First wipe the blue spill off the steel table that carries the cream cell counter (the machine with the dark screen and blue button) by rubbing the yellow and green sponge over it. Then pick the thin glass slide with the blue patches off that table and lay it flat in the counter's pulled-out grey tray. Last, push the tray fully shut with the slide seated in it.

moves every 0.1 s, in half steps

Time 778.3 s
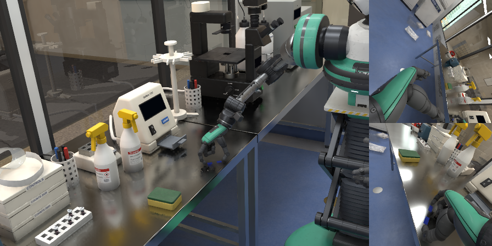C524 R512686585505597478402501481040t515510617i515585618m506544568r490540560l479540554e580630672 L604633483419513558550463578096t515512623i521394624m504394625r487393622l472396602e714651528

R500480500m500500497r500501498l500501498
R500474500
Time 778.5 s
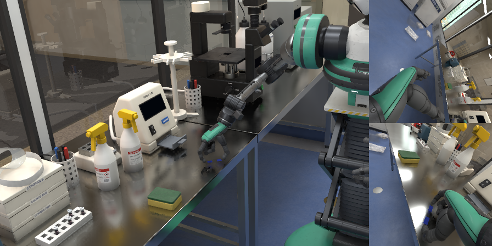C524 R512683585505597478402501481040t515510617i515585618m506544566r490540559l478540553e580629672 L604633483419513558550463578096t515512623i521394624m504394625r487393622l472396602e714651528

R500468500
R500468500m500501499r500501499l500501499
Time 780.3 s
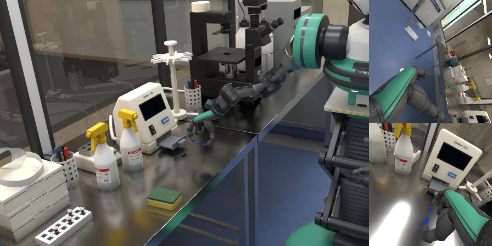C524 R500671598486597482426502567041t515510617i515585618m506545565r490541558l478541552e574640659 L604633483419513557550463578096t515512623i521394624m504394625r487393622l472396602e714651528

R474498526502552499500e475516459
R474498526502552499500e474514457
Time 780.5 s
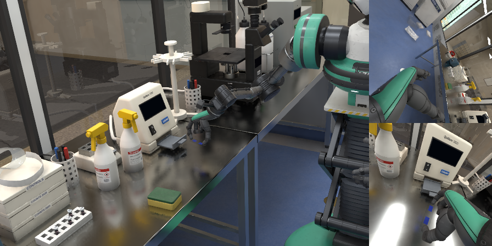C524 R497671601483597485440502580041t515510617i515585618m506545565r490541558l478541552e572642655 L604633483419513557550463578096t515512623i521394624m504394625r487393622l472396602e714651528

R474498526500552500500
R475500525500548500500
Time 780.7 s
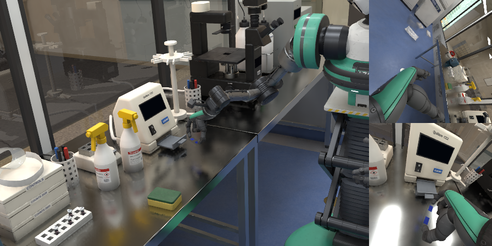C524 R494671604480597488456502590041t515510617i515585617m506545565r490541558l478541552e569643650 L604633483419513558550463578096t515512623i521394624m504394625r487393622l472396602e714651528

R481500520502538499500
R483496514501526502500e495516462
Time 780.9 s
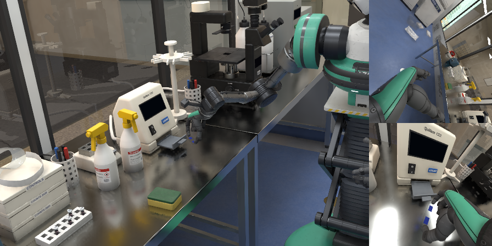C524 R492671606480598492468501595041t515510617i515585617m506545565r490541558l478541552e567644646 L604633483419513558550463578096t515512623i521394624m504394625r487393622l472396602e714651528

R481492511498520505500e536556404
R490496510501518502500e561572356
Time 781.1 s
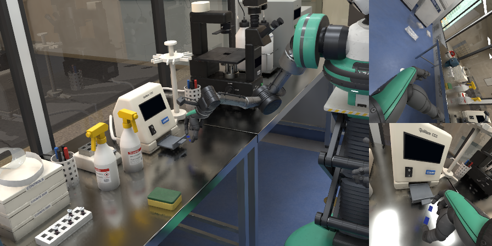C524 R490670607477597492474502597041t515509617i515585617m506545565r490541558l478541552e570649639 L604633483419513558550463578096t515512623i521394624m504394625r487393622l472396602e714651528

R499504507503518496500e543546380
R494504510503524498500e508514424
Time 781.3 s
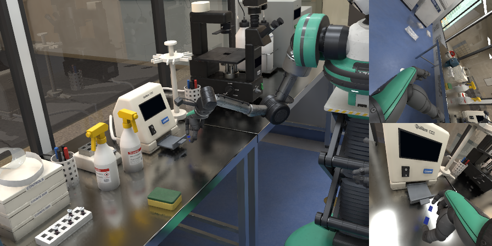C524 R490670608479597494481502598041t515509617i515585617m506545565r490541558l478541552e575655625 L604633483419513558550463578096t515512623i521394624m504394625r487393622l472396602e714651528

R481500520503536501500e485498433
R474500526501546502500e475488422
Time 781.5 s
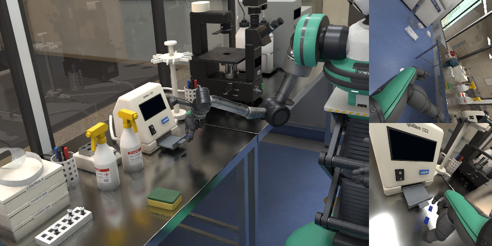C524 R487670611478597497496502600041t515509617i515585617m506545565r490541558l478541552e574655618 L604633483419513558550463578096t515512623i521394624m504394625r487393622l472396602e714651528

R471498526500552500500e464480424
R471498526502552499500e458472429
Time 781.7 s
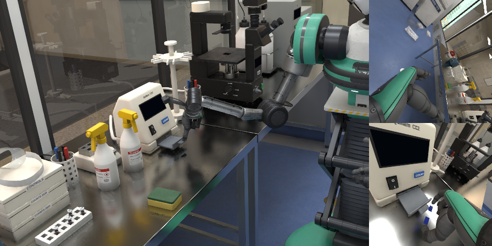C524 R484670614478598501515502599041t515509617i515585617m506545565r490541558l478541552e570653610 L604633483419513557550463578096t515512623i521394624m504394625r487393622l472396602e714651528

R472496527503552501500e455464436
R470496528501550502500e452456442
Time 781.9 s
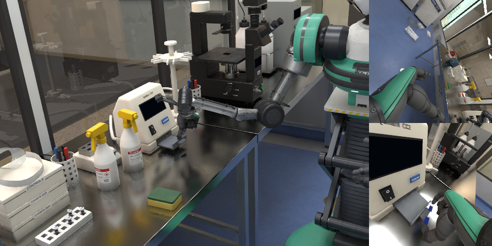C524 R482670617479598506533501594041t515509617i515585617m506545565r490541558l478541552e565649603 L604633483419513557550463578096t515512623i521394624m504394625r487393622l472396602e714651528

R467498530501548502500e447448450
R459504532500538500500e443444461
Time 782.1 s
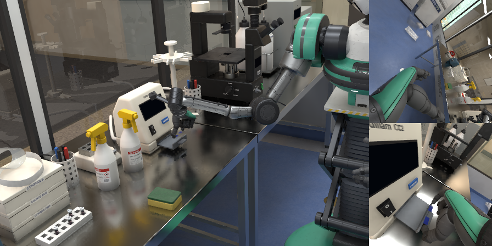C524 R478670620480597510548501588041t515509617i515585617m506545565r490541558l478541552e560644598 L604633483419513557550463578096t515512623i521394624m504394625r487393622l472396602e714651528

R447510537e446446478
R450520533e459456489
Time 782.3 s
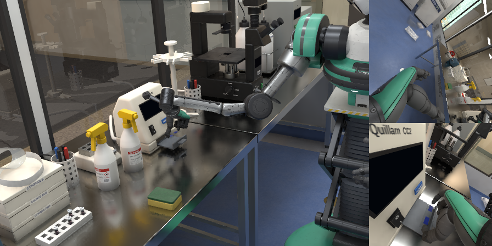C524 R472672624481598510552501585041t515509617i515585617m506545565r490541558l478541552e554638595 L604633483419513557550463578096t515512623i521394624m504394625r487393622l472396602e714651528

R468530520e478476494
R487528510e493492499
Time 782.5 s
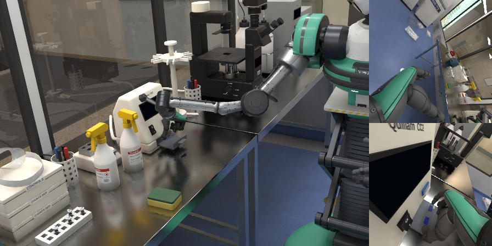C524 R470676625481598510552501585041t515509617i515585617m506545565r490541558l478541552e551634594 L604633483419513557550463578096t515512623i521394624m504394625r487393622l472396602e714651528

R497516504
R500504500501500502500
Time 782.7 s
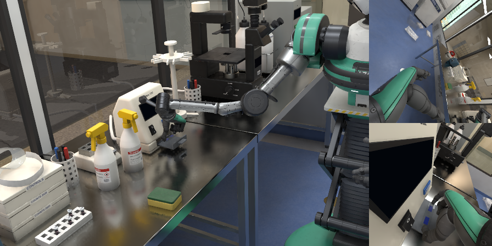C524 R469677626481598510552501585041t515509617i515585617m506545565r490541558l478541552e551634594 L604633483419513558550463578096t515512623i521394624m504394625r487393622l472396602e714651528

hold
hold
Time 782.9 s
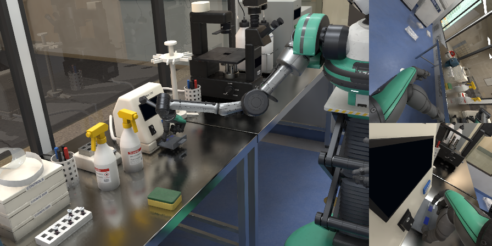C524 R470677626480597511552501585041t515509617i515585617m506545565r490541558l478541552e551635594 L604633483419513558550463578096t515512623i521394624m504394625r487393622l472396602e714651528

R503506501500502500500
R507514501500504500500
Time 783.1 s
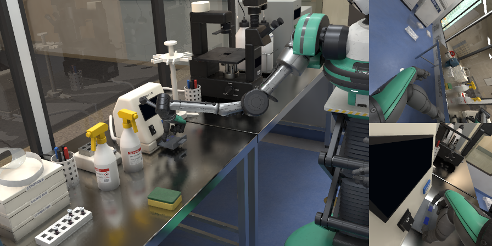C524 R470678626480597511553501585041t515509617i515585617m506545565r490541558l478541552e551635594 L604633483419513558550463578096t515512623i521394624m504394625r487393622l472396602e714651528

R507518501500506500500
R504516500
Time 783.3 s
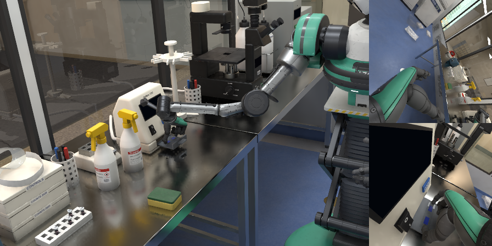C524 R471680626481597511555501584041t515509617i515585617m506545565r490541558l478541552e551635594 L604633483419513558550463578096t515512623i521394624m504394625r487393622l472396602e714651528

R502512499
R500510500
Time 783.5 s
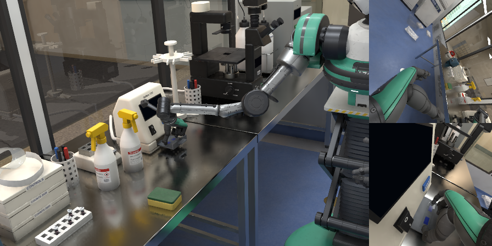C524 R471681626481597512555501584041t515509617i515585617m506545565r490541558l478541552e551635595 L604633483419513558550463578096t515512623i521394624m504394625r487393622l472396602e714651528

R500508500
hold
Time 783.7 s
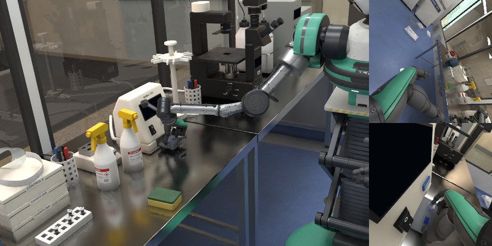C524 R471681626480597512555501584041t515509617i515585617m506545565r490541558l478541552e551635595 L604633483419513558550463578096t515512623i521394624m504394625r487393622l472396602e714651528

hold
R500502500t500505499i500495500r500501500
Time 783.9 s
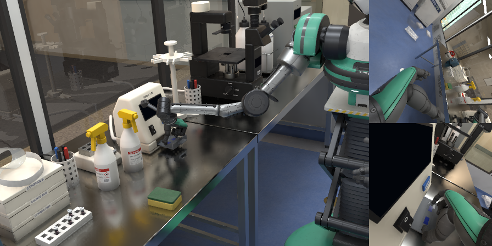C524 R471681626480597512555501584041t515509617i515585617m506545565r490541558l478541552e551635595 L604633483419513558550463578096t515512623i521394624m504394625r487393622l472396602e714651528

R500498500t500501500i500498500
R500496500t500499501i500500501r500499500
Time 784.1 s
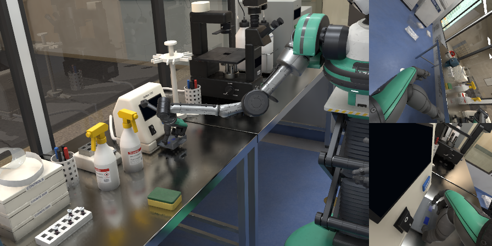C524 R471680626481597511555501584041t515509617i515585617m506545565r490542558l478541552e551635595 L604633483419513558550463578096t515512623i521394624m504394625r487393622l472396602e714651528

R502490499t500498503i500502503r500499500
R505474497
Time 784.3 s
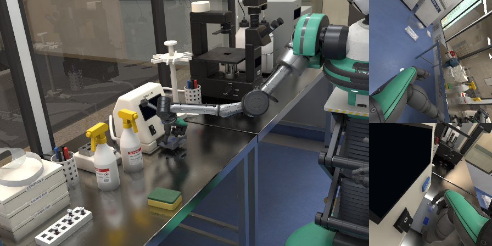C524 R471679626481597511555501584043t515508618i515586619m506545565r490541558l478541552e551635594 L603633483419513558550463578096t515512623i521394624m504394625r487393622l472396602e714651528

R509458495501500502500m500499504r500500502l500499501
R516464488509502511500m500500506r500498503l500500503
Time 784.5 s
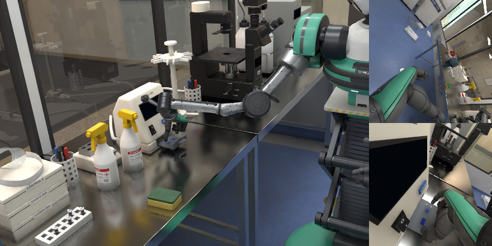C524 R472674625479597512555501584044t515507619i515587620m506544566r490541558l478541553e552635593 L604633483419513558550463578096t515512623i521394624m504394625r487393622l472396602e714651528

R523480485515502523500m500499507r500499506l501498505
R533494477520500528500m500500505l500499503
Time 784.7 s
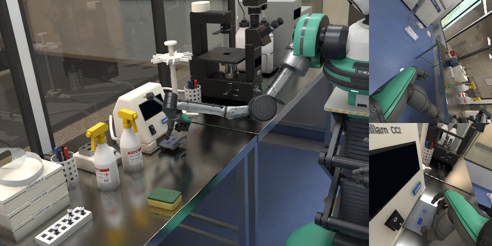C524 R474673623470594518555501583043t516507620i515587620m506544571r490540562l478540556e557639591 L604633483419513558550463578096t515512623i521394624m504394625r487393622l472396602e714651528

R538500474522500531500m500500504l500500503
R540504473522502531500r500500502l500500502
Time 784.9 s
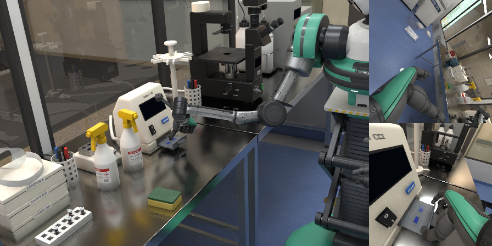C524 R478673621460588526555501584043t516507619i515587620m506544573r490540564l478540557e565644590 L604633483419513558550463578096t515512623i521394624m504394625r487393622l472396602e714651528

R538508474520502532500r500500502
R532516480520502532500
